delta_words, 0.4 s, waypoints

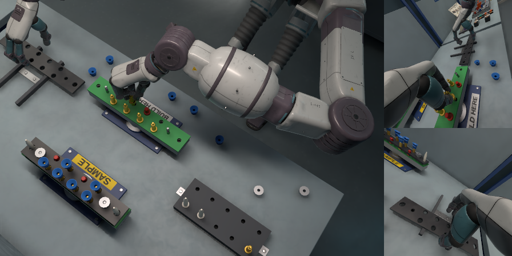R -471 979 761, 0 100 0, -59 0 -81, 71, tips 22 12 154, 30 104 155, 6 104 155. L -154 941 576, -5 100 -4, 99 5 9, 0, tips 21 -46 152, 25 -72 154, 8 -56 79. Base. Camera 1058, 2 89 45, 100 -2 0

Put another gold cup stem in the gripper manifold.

R right 0 tipnear 1 cw 1 close 1t500500500i500500500m500500500 L right 1 down 18 away 1 tipright 1 open 1t501497499i500504499m500500500 B500500500
